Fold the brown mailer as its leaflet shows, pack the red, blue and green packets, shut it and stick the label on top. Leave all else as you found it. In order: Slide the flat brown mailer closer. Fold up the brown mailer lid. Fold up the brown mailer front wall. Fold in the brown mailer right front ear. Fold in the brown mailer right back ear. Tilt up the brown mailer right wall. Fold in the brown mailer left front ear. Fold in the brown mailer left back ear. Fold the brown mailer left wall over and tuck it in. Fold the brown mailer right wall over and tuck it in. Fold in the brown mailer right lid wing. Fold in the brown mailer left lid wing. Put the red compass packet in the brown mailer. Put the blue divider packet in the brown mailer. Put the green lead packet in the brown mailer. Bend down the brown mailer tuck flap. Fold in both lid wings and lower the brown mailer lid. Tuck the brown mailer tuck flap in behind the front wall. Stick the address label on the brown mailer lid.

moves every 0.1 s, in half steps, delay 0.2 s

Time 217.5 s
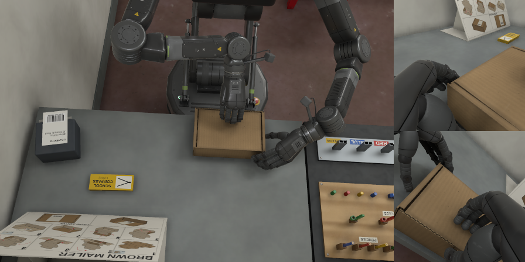C566 R547773390501600494500494400036t515521624i521574625m504572625r488572622l473574609e467718415 L568783364434572520549521585086t515504624i521403626m504403625r488402621l472402605e646762443

R480446500494498494500t500507499i500497500m500499500 L546474496500496498500
R460448499491494487500t501517496i499492498m500496499e436476521 L563462495498498498500
R432462495486490479500t500501500i500499500m500500501e394490546 L562456499496502496500
R412478493482488473500t500506499i500495499m500497500e364508574 L550460502494510494500
R402486495478488470500t499491502i500503501m500501501e358522598 L532466506489518487500
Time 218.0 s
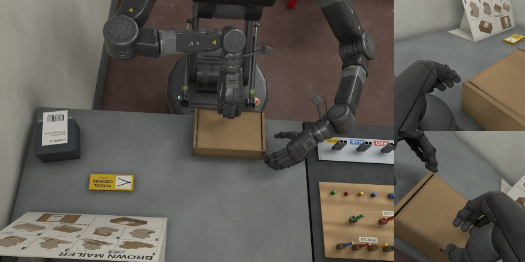C566 R543764390505600492501492400023t516530623i521568625m504569625r488569622l473572609e461714417 L577778362434573518547521586086t515504624i521403626m504403625r488402621l472402605e650760444

R402490497478488468500e369524616 L513476513485524481500
R404490495478488468500e380520631 L505478514484528479500
R404490493478486468500e399514641 L503478514484530479500
R404490493478486470500e417506642 L505480514484530479500
R404490493478488468500e438502634 L505482516484530479500
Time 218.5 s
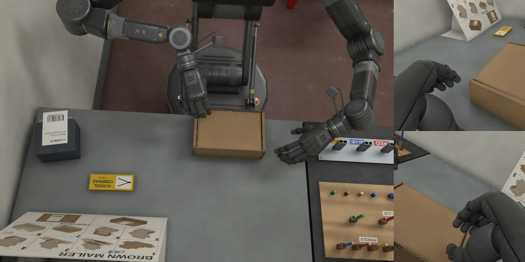C566 R520760387532592476507472404026t515527624i521568625m504568625r488569622l473572609e426718443 L585771364447582520563522574086t515504624i521403626m504403625r488402621l472402605e654753442

R406488493478488468500 L505482516484528479500
R414490493478488470500 L503482516484528479500
R434492497484490479500 L505480516484530479500
R460498501493492487500 L505480516484530479500
R484496501496496494500 L505480516484528479500
